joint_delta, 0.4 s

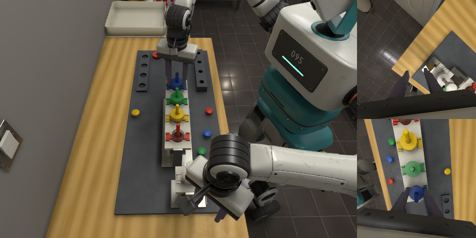R joints 138 31 -140 102 -52 67 172, 452 -204 164, 0 0 -100, 80 -60 0, 46. L joints 120 36 -119 73 -64 88 59, 548 269 195, 0 0 -100, 47 -88 0, 50. Torso joints 392. Base. Camera 691 401 777, -23 -57 -79, -93 36 2

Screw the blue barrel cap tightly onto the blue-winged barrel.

R503501498502501498510513 L500500500501500500501500 B500500500
